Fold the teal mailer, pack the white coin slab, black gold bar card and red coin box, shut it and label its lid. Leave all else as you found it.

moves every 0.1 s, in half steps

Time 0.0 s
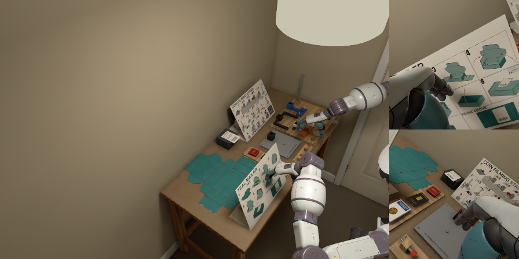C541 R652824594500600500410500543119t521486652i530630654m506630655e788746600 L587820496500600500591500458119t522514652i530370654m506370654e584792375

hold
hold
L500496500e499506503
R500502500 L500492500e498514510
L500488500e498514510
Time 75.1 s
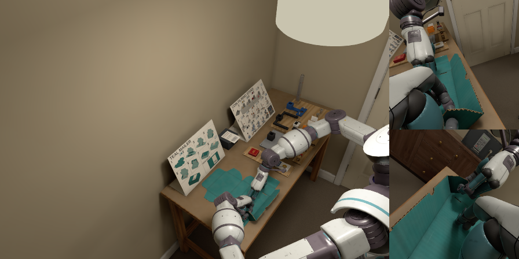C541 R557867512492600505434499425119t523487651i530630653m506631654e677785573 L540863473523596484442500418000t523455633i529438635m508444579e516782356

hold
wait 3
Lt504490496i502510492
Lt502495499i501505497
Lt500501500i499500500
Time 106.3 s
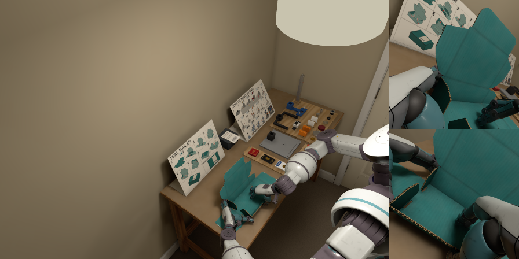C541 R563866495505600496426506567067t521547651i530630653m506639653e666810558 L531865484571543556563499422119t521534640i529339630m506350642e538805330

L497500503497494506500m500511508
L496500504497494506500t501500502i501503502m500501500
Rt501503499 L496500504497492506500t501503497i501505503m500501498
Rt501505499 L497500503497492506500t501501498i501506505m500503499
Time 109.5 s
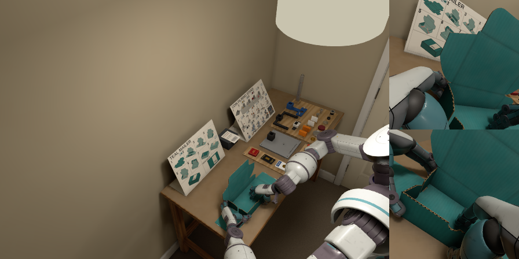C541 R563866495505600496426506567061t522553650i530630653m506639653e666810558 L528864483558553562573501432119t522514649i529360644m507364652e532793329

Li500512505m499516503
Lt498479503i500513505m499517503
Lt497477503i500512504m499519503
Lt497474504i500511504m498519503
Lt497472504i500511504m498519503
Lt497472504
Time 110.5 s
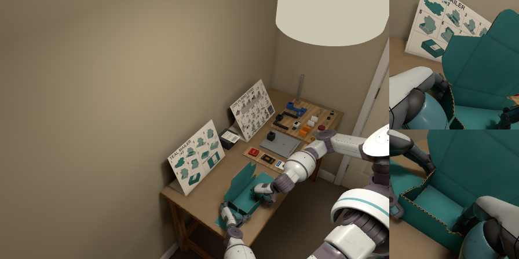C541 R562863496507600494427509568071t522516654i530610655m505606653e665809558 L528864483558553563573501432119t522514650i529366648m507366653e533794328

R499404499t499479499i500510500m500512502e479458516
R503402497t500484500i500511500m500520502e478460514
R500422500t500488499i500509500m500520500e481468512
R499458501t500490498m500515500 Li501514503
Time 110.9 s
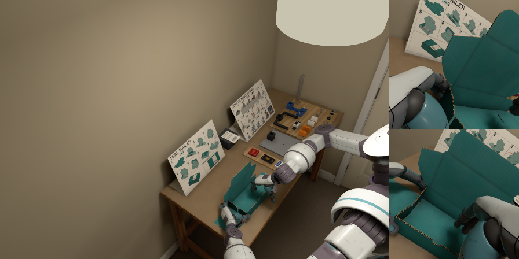C541 R562846496507600493427510568107t521494653i530623655m505619655e661801561 L527864483558553562573501432119t522514650i529366649m507366654e533794328

Ri500506499
hold
hold
R500502500
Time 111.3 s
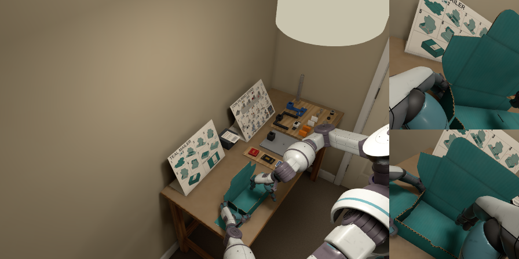C541 R562843496508599493427510568119t521486652i530630653m505630655e660800561 L527864483558553562573501431119t522514651i530366648m507366654e533793328

Lt497475503i501515504
hold
hold
Rt499516502i502510496m500487501 Lt496483502i501513504m498515502
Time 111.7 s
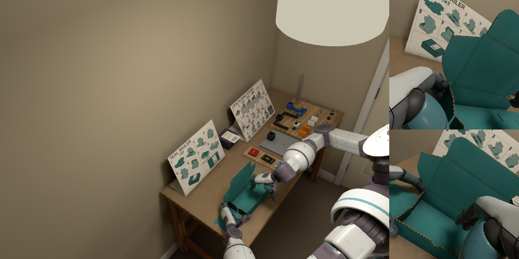C541 R562843496508599493427510568119t521486652i530630653m505630655e660800561 L527864483558553562573501431119t523513651i530365648m508365653e533793328

Rt498527503i503507497m500482501 Lt496489501i501510503m498513501
Rt496532504i504507497m499482501 Lt495492500i501508502m498512501
Rt498533500i503507496m499482499 Lt495495499i501506502m498511501
Rt502536495i502509495m500483498 Lt496497500i500505502m498510502
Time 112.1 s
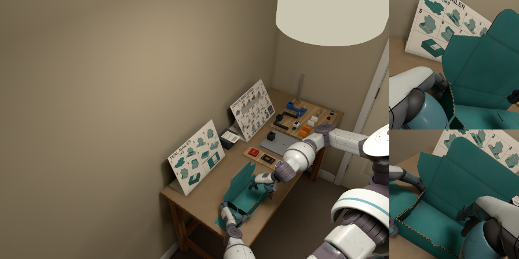C541 R562843496508599493427510568085t518519656i534639650m505610656e660800561 L527864483558553562573501432119t522514651i530364648m507364653e532793329

Rt505535493i501510494m502483497 Lt496488501i500510503m498516502
Rt507533489i501512493m502483496 Lt496477503i500516504m498519502
Rt507531486i501513492m501484496
Rt507529483i501513491m500484494 Lt497475504i500517505m498520503
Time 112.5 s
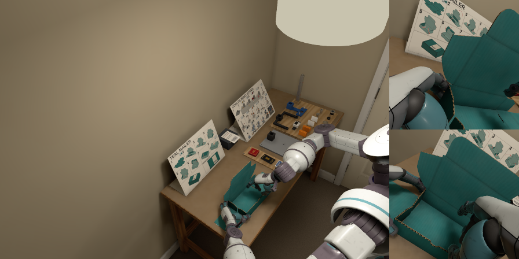C541 R562843496508599493427510568039t525561644i535654641m506588651e660800561 L527864483558553562573501432119t522514650i530366648m507366653e532793329

Rt507526480i501511492m500485494
Rt507523478i501510492m500485493 Li500517505
Rt505519480i501509491m501486492 Lm498519502
Rt504515484i501507493m501487491
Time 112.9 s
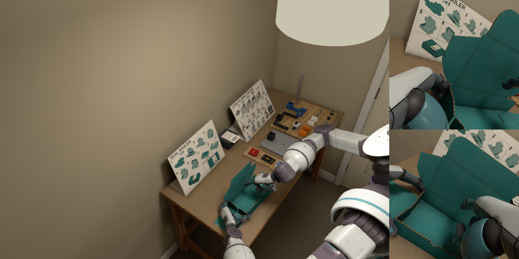C541 R562843496508599493427510568006t533591620i536667631m507569643e660800561 L527864483558553562573501432119t522515650i530367649m507366654e532793329

R512502516499492499500t503511489i501508492m500487491
R536506546497476497500i501508491m500488490
R556510571496466496500m500489489e609464552 Lt497475503i500518504
R565512581497460494500m502490489e623456553
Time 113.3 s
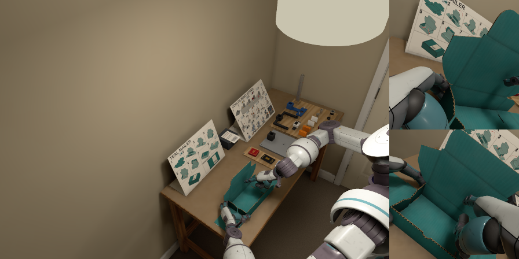C541 R568844503511599494419513558000t536602609i538676621m507553630e672797567 L527864483558553562573501432119t522515651i530366649m507366654e532793329

R567512580497460494500t500500499m500490489e624454544
R564512580496460496500m500491488e624454536 Li500520505
R564512580496460496500m499492488 Lt496484502i500516504m498515502
R564510580495460494500m500493487 Lt497489501i500510503m498513501
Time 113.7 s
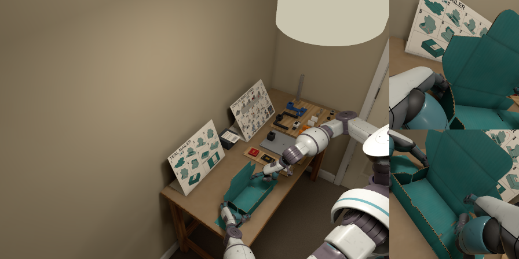C541 R581847519516599496407516533000t536602608i538677619m507541615e695788574 L527864483558553562573501431119t522514651i530365649m507365654e533793328

R563512581496460493500m500494487 Lt497492501i500507503m498512502
R558514582496460493500m500496489 Lt498494501i500506502m498511502
R545522586497460494500m500499492e573460506 Lt498495500i500505502m498510502
R527532592497462494500m500501494e547468504 Lt498497500i500503501
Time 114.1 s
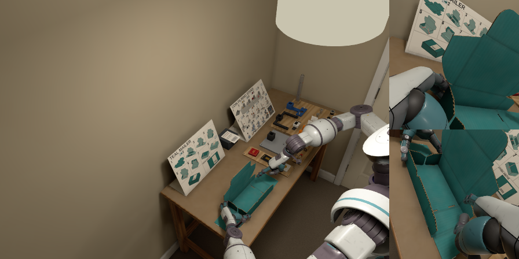C541 R592849532521598499403521509000t536602608i538677619m507536602e714780576 L527864483558553562573501432119t522515651i530364649m507365654e533793329

R511542595499462493500m500502495e520480504 Lt497489502i500508503m498514502
R504548596499460493500m500502495 Lt498477503i500516504m498519502
R485546594500466494500m500502495 Lt498474504i500518504m498519502
R460540590500474497500m500502495 Lt498472504i500519504m498520501
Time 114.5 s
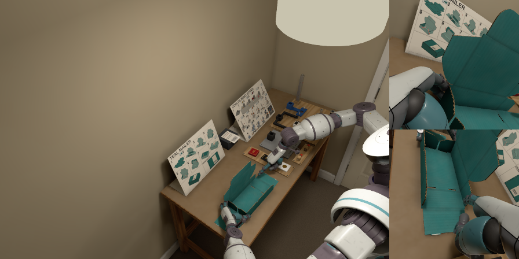C541 R595858554525597505405525480000t536602608i538677619m507538594e715778577 L527864483558553563573501432119t522515650i530366649m507366654e532793328

R432534553500484497500m500502495 Li500518505
R415530501500492500500m500503496e412520498
R434522466m500503496
R482510468m500503496
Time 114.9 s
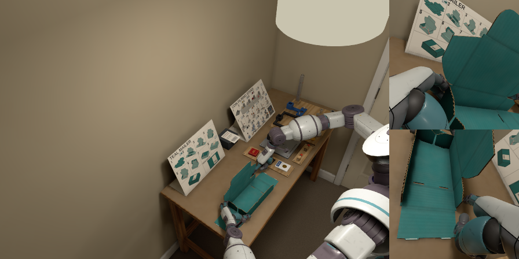C541 R581864558525597506407526472000t536602608i538677619m507542589e700781577 L527864483558553562573501432119t522515651i530366649m507366654e533793328

R521502478503498500500m500503496
R536500481501494501500m500503496 Lt497473504i500519505
R531500472500492500500m500503496 Lt497476504i500518505m498517502
R523502466500490500500m500504497 Lt497484503i500514504m498514502
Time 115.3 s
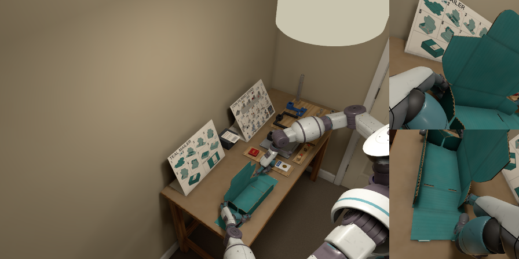C541 R586864554525597508408526470000t536602608i537677619m507546583e704781577 L527864483558553562573501431119t522515651i530366649m507366653e533794328

R509500459500490500500i501499501m500504497 Lt497487502i501510503m498512501
R498502456500490500500i502498503 Lt498489502i500507502m498511501
R485500457499490499500i504497505 Lt498490502i500505502
R472502460499488499500i505497504 Lt498489502i500507502m498513501
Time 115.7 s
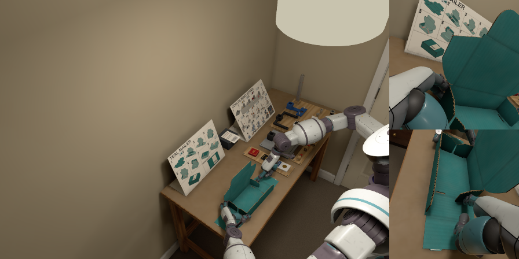C541 R586865546524597510410526465000t536602608i536676621m507550580e703783576 L527864483558553562573501431119t522516651i530365649m507366653e533794329

R461500468500488500500i506500500e453502499 Lt498477504i500515504m498517502
R452500476500488500500i505505494 Lt498471504i500519505m499519502
R450498486500490500500i501505493 Li500519505
R452500498500492500500i496505493 Lt498471504
